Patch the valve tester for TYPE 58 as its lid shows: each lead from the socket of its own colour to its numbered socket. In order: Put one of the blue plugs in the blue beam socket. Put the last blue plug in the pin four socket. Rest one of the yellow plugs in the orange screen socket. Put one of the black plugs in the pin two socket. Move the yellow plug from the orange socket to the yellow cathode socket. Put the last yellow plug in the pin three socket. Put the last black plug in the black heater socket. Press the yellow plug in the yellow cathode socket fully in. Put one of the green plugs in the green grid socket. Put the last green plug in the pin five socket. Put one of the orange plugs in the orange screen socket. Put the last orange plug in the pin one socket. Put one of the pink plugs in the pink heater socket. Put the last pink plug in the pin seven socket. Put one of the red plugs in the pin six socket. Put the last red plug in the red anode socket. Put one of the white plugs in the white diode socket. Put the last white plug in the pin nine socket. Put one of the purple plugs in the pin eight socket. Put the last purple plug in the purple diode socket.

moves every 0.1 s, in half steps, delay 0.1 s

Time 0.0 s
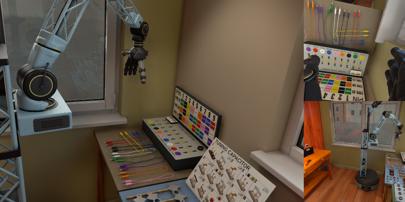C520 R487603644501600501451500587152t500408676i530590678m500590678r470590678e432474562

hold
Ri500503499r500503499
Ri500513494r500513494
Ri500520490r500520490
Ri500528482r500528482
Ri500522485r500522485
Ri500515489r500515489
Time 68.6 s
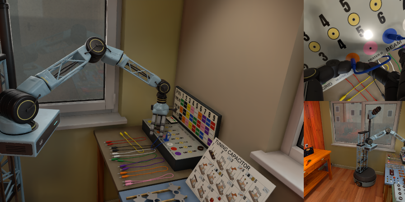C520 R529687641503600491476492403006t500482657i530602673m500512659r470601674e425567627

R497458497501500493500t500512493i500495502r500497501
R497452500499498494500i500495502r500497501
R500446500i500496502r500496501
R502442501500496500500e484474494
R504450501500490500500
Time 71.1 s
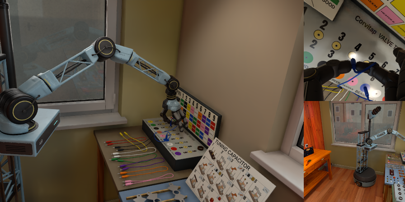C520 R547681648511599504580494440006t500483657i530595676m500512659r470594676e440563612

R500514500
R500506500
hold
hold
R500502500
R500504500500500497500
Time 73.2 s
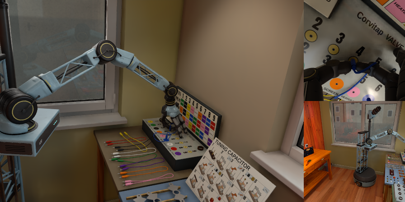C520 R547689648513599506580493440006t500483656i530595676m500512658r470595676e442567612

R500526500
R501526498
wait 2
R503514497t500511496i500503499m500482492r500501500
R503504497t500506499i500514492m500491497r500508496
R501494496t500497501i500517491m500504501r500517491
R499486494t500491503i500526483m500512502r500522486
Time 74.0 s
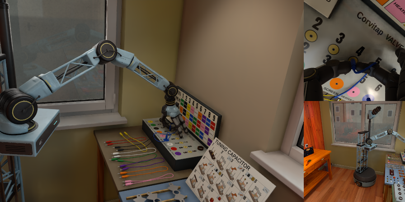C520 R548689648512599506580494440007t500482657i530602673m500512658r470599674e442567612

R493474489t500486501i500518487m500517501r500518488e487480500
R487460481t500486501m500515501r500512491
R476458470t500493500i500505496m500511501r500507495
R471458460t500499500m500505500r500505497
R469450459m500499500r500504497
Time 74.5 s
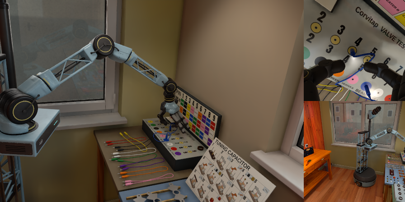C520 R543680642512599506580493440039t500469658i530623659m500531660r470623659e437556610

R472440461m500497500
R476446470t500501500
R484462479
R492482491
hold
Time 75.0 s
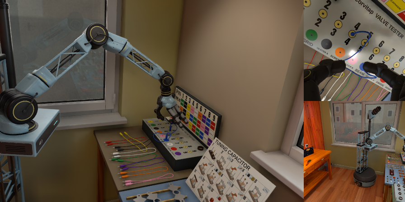C520 R538669635513599506580493440034t500470658i530625657m500528660r470624657e432545605

hold
R501500498
R498500499
R489500504500506500500
R475504511500512500500m500498500
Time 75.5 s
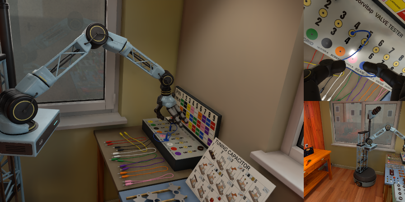C520 R537669635512599505579494439034t500470658i530625657m500528660r470625657e431545605

R453508519500522503500t500504500m500495500
R433512528499530504500m500495500
R411516538499540504500t500504500m500495500e434492549
R396520544499548504500t500504500m500496500
R389528546497552503500
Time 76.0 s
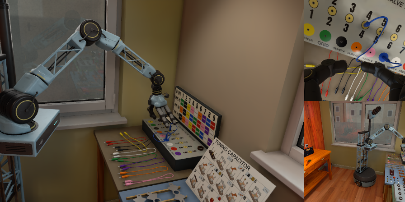C520 R518673643510599502557496418024t500474658i530625657m500522660r470625657e417542615

R390534544497552503500t500500499m500499500
R389544546497550503500t500501499i500498501m500496499r500498501
R393548544497548503500i500500499m500499500r500501500
R396554544497548500500i500501500r500501500e421528557
R397556542497548500500t500502500m500502500e421536557
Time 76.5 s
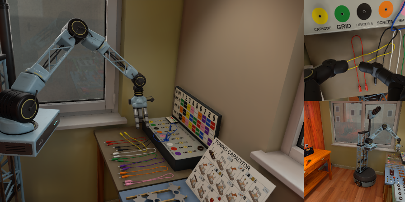C520 R490684655508600497514496401020t500476657i530624657m500519660r470625657e396546629

R400558542497546500500
R408556535497542500500m500501500
R425548531497534500500r500501499
R441542524499526502500
R464530515500516500500
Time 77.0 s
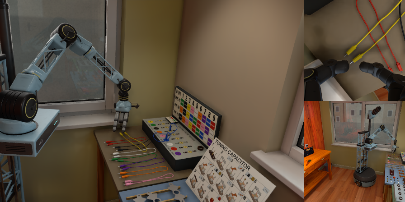C520 R469697663506600492481494402020t500477658i530625657m500521660r470623658e382553638

R482518506500508500500
R493506502
hold
hold
R511506496500506503500t500497500m500502500
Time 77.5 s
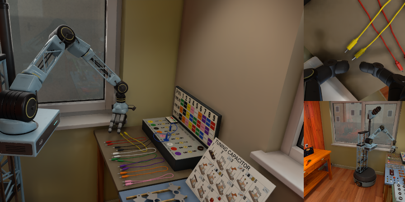C520 R465700665505600492475494403020t500477658i530625657m500521660r470623658e379556641

R524510494501514506500
R540518489498522509500m500502500
R546522486500528510500
R539528488499524507500
R526530490501516506500
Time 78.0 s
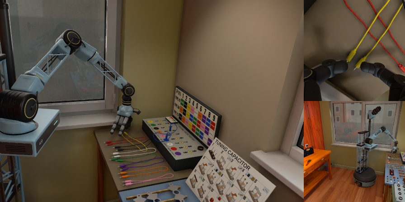C520 R474705662497600491458491410024t500475658i530625657m500523660r470623658e389564642

R511528496
R504524498e509520508
R501516498500500500500
R500510500
R500506500
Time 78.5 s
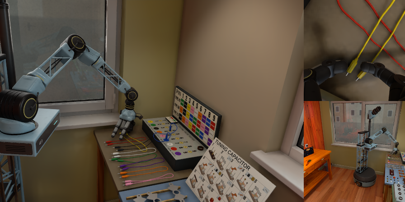C520 R475711662495599491455490411025t500475658i530625657m500523660r470623658e392568644

hold
hold
Rt500503500m500498500
Rt500506500m500495500
hold
Rm500495500
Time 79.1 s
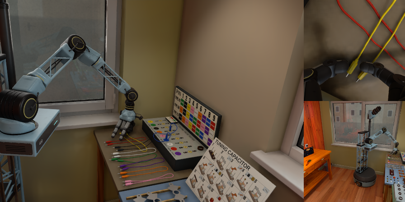C520 R475711662495599491455490411017t500479658i530625657m500519660r470623658e393569644

Rt500503500m500495500
Rt500503500m500495500
Rt500503500m500495500
Rt500504500m500495500
Rt500501500m500499500
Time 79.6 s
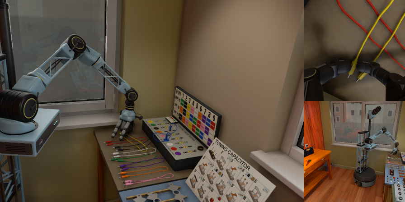C520 R475711662495599491455490411008t500482658i530625657m500513660r470623658e393569644

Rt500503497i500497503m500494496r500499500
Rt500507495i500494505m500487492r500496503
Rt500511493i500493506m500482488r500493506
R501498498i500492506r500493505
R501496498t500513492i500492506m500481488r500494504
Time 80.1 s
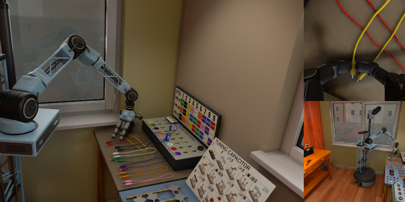C520 R475711662495599491455490411005t500483658i530619662m500511659r470615665e393569644

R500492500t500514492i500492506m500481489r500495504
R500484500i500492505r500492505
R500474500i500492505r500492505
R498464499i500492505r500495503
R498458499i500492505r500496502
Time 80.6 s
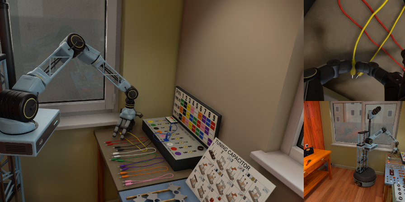C520 R476707662495600491455490411004t500483659i530607670m500511660r470605672e392567643

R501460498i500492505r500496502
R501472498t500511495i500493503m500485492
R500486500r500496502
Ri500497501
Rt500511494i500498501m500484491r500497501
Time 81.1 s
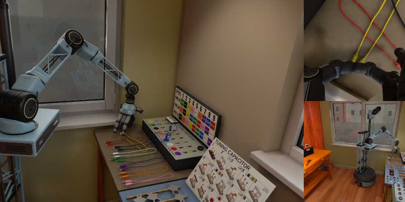C520 R476700662495600491455490411000t500488657i530597675m500505657r470600674e390562641

Ri500498501m500483490r500498501
Rt500511493r500498501
Rt500508495i500493503m500488493r500493503
Rt500504497i500491504m500493497r500491504
R490498502500494497500t500502498i500495502m500496498r500495502
R467496509501480493500t500497499i500513494m500504500r500512494
R450496513500470490500t500490500i500524488m500514502r500524487
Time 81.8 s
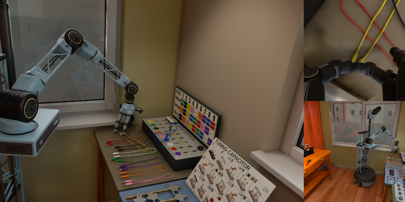C520 R474700662497600491458490410000t500487657i530588679m500505658r470591678e389561641

R451502512500470490500t500488501i500532480m500518503r500532479
R467506509501478493500t500490501m500514502r500521485
Rt500495501i500514489m500507501r500513490
R496500499i500507495m500501500
hold
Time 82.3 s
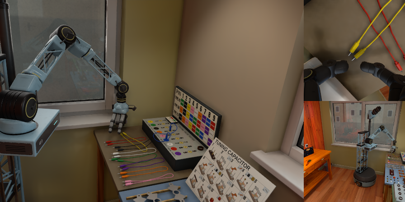C520 R466700664505600492475493403023t500476658i530623658m500522660r470624658e380556640

Rt500501500
R504502498t500498500m500503500
R512508495499500502500i500502498m500503500
R523514488498500506500
R535522483498500509500m500501500
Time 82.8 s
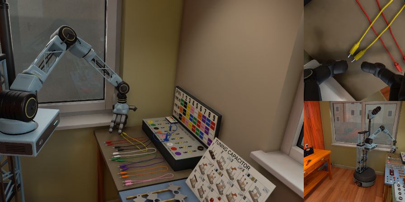C520 R468702663503600491475492403027t500474658i530623659m500525660r470625657e383558641

R537526481500500510500
R527530486499500507500m500499500
R514528493499500504500
R504526498
R501518498
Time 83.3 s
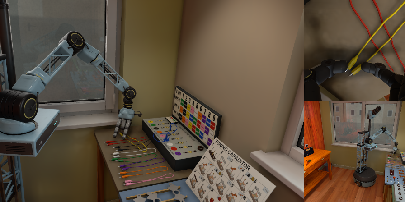C520 R473708661497599489476489404027t500473658i530623659m500524660r470625657e392563641

R501512498
R500508500
hold
hold
Rt500501500i500502498m500498500
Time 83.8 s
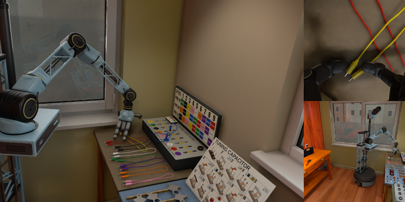C520 R474711660497599490476489404027t500473658i530623659m500524660r470625657e393565642

Rt500505500m500495500
Rm500495500
Ri500502498m500495500
Rt500503500m500495500
Rt500503500m500495500
Rt500503500m500495500
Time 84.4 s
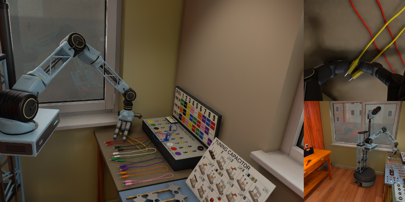C520 R474711661497599490476489404015t500478658i530622660m500517660r470625657e393565642

Rt500504500m500495500
Rt500504500m500495500
Rt500501500m500499500
Rt500503497i500501499m500494496r500498502
Rt500506496i500497502m500489493r500494505
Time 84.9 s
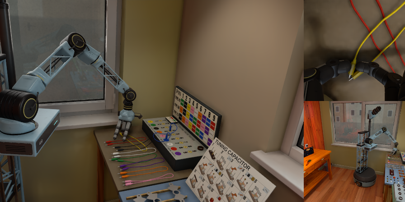C520 R474711661497599490476489404007t500482659i530622660m500512661r470625657e393565642

Rt500508495i500493505m500487492r500492506
R500496500i500492506r500492506
R500492500t500510495i500495504m500486493r500492506
R498484499i500498501m500485492r500492505
R498476499t500511494r500492505
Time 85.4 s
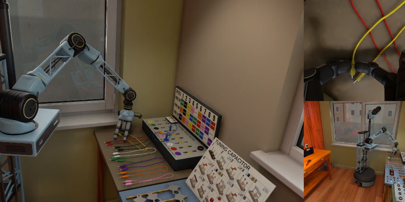C520 R474710661497599490476489404005t500482658i530609670m500510659r470615664e393565642

R501464498t500512493m500484491r500492505e487482494
R501458498i500502499r500492505e485478493
R500460500m500483490r500492505e488478493
R500470500r500492504
R498486499t500512492m500482489r500492504
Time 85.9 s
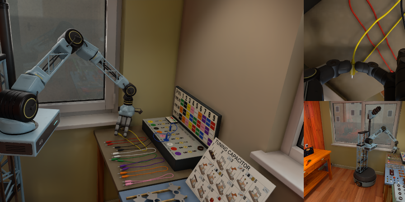C520 R474701660498599490476490403004t500482659i530606672m500510660r470602673e390559640

Rt500513492r500494503
Rm500481489
hold
R503498500m500480488
R508492496504500498500t500514491m500480487
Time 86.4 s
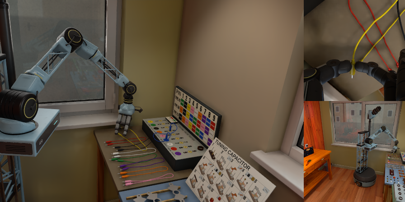C520 R474700660497599490476489404004t500482659i530607671m500510661r470595676e389559640

R518484491508500496500
R534470484515500494500
R552458481522498489500
R569444474529498487500
R578434469534498484500
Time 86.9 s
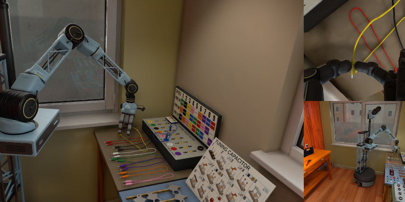C520 R482693658503600502477503403004t500482659i530607671m500510661r470595676e397547630

R585430467536498485500e564422405
R582432467536498485500e557436410
R578434469531500482500e546446416
R575438472528500476500e536450419
R566444474517502470500e518456434
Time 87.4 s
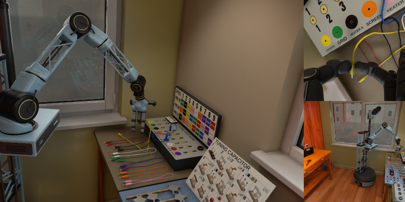C520 R504675650518593531481534408004t500483659i530607671m500510661r470595676e410531607

R556456479504506464500e497464456
R536470488492508462500
R521484494487510466500
R514492496484510469500
R509496495483510470500e512488473
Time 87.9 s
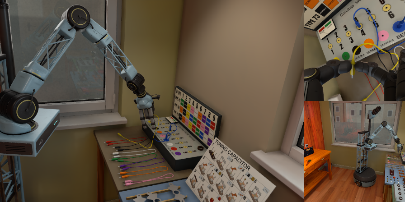C520 R516666646546584529487538408004t500483659i530607671m500510661r470595676e407525601

R508498496483508473500e529488462
R511496496485508474500e520498483
R508498499486506476500e501508511
R507500501485508472500
R514498496479512462500
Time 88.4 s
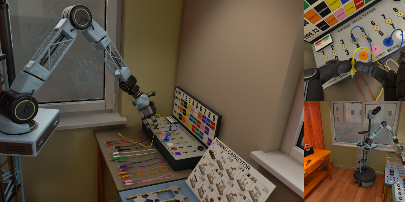C520 R519665644567573513489528405004t500483659i530607671m500510661r470595676e410525599

R518500494474514453500
R518502497473514449500
R519500495473514449500
R518500494472514446500
R518504494474514447500
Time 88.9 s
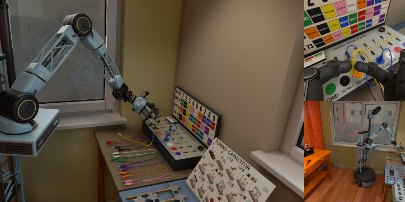C520 R525664642591541491485511402004t500483659i530607671m500510661r470595676e407541620

R515512497477512452500
R514518496481510461500e493608577
R508528496487508471500e496596561
R504538498493504481500
R504546498496502489500
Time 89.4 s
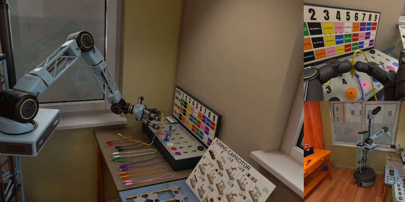C520 R528667641597508479479501402004t500483659i530607671m500510661r470595676e406561635

R501550498
R500544500
R498534499
R501524498
R500516500
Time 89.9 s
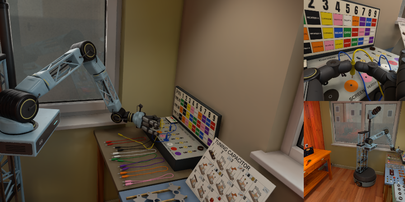C520 R528678640597503478478500403004t500483659i530607671m500510661r470595676e408575641

hold
hold
hold
R502506501499500502500
R502514501
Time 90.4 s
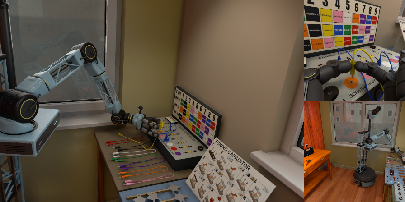C520 R528680641597503478478500403004t500483659i530607671m500510661r470595676e409576641

R502516501
R500514500
R501510498
R504508498
R503510500
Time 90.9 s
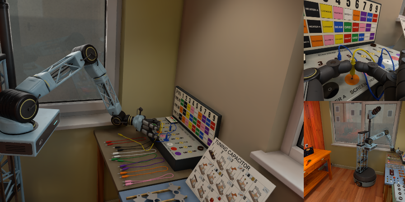C520 R529683641597503478478499403004t500482659i530607671m500510661r470595676e410579641

R501506498
R498504499
hold
hold
R497504500
R494506501
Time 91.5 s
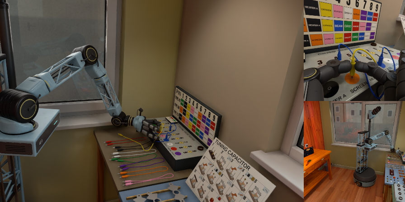C520 R529684641597503478478500403004t500482659i530607671m500510661r470595676e410580642

R496508499
R498508499e493506505
R501508498
R503510500
R505510497
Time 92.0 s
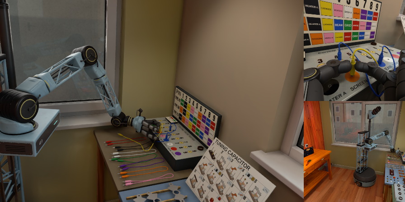C520 R528685641597503478478500403004t500483659i530607671m500510661r470595676e409581642

R505508497
R504504498
R500504500
hold
hold
Rt500511493m500485491
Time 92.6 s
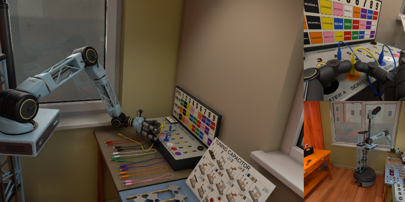C520 R529686641597503477477499403004t500482659i530607671m500510661r470596676e410582642

R498502499t500504498m500494497
R494500501t500499500m500500501r500499500
R489498501m500501500r500501500
R479492503t500499500m500502500r500501500
R474482507t500498500i500501499m500503500r500502499
R471470507t500496500i500508494m500507500r500514492
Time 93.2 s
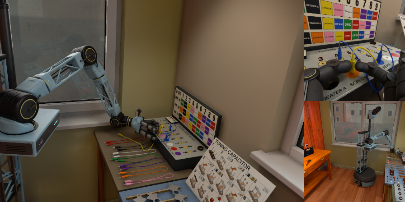C520 R525685642597503478478499402007t500482659i530607671m500512661r470597676e407579643

R472458505t500493499i500507495m500509499r500517490
R475444505t500493499i500515489m500509499r500519488
R478438505t500496500r500516489
R483448504t500499500i500508494r500512491e475456490
R489462501i500505496
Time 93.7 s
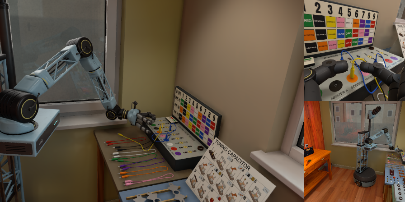C520 R519671643597504478478499402023t500475658i530619662m500522660r470621660e401566640

R494480501i500505496m500501500r500503497
Ri500505495r500501499
Rr500501499
Ri500504496r500504496
Ri500503497r500504497
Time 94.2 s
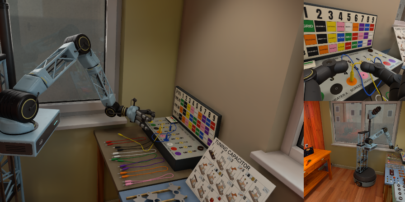C520 R518669643597503478478499403024t500475658i530620661m500523660r470622659e400564639

R496502499501500506500i500503497
R493504496503498513500t500502500i500504496m500498500r500502498
R486506491508496522500t500502499i500504496m500498499r500499500
R482510487512492533500t500503499i500502498m500494498r500495504
R476512485513490544500t500500499i500505495m500499500r500501500
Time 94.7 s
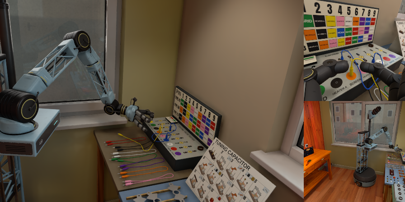C520 R515671642596519481481501402020t500477657i530619662m500520659r470623658e401555633

R471514481515488551500t500502499i500504496m500497499r500499501
R468516482516486555500t500500501i500503497m500502501r500503498
R468518482516482555500e520408404
R466516482518482557500i500503497
R467516480519482555500
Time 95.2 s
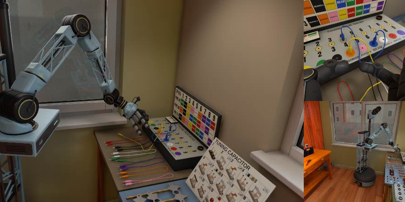C520 R508676639582557497491507401019t500477658i530616664m500520660r470625657e405536616

R473514483519484547500i500505496
R479512485516484540500i500506495e530466429
R479512491513486537500e534474434
R481512489512488533500i500505496e543482432
R485510487513488529500i500505496e546486432
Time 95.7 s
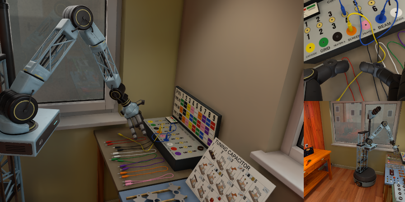C520 R500680636555582516500520402020t500477658i530618663m500520660r470625657e413523595

R483510489511488527500i500505496e546492435
R482510490510490526500i500504497
R474516484507486529500
R458526475505480535500
R439534467495478535500
